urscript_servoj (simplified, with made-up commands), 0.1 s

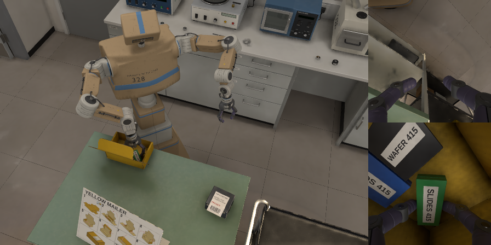R joints 104 25 -125 110 -56 -14 80, 416 -215 877, 26 1 -97, -3 100 0, 34, tips 0 -26 144, 0 25 145. L joints 120 36 -124 94 -69 12 54, 467 331 1002, 17 5 -98, 2 100 6, 39, tips 0 28 146, 0 -27 146. Torso joints 523. Base. Camera 1432 -401 2506, -55 26 -79, 42 91 1
right: servoj([1.8087, 0.4348, -2.1874, 1.9183, -0.9699, -0.2423, 1.3916])
right: rq_move(186)
right: set_thumb([0.000, -0.026, 0.144])
right: set_index([0.000, 0.025, 0.145])
left: servoj([2.0963, 0.6258, -2.1581, 1.6398, -1.2101, 0.2123, 0.9406])
left: rq_move(176)
left: set_thumb([0.000, 0.028, 0.146])
left: set_index([0.000, -0.027, 0.146])
set_torso([0.523])
set_base([0.000, 0.000, 0.0000])

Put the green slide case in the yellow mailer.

right: servoj([1.8014, 0.4387, -2.1904, 1.9151, -0.9627, -0.2443, 1.3843])
right: rq_move(142)
right: set_thumb([0.000, -0.037, 0.146])
right: set_index([0.000, 0.037, 0.147])
left: servoj([2.0971, 0.6252, -2.1578, 1.6393, -1.2107, 0.2132, 0.9405])
left: rq_move(175)
left: set_index([0.000, -0.028, 0.146])
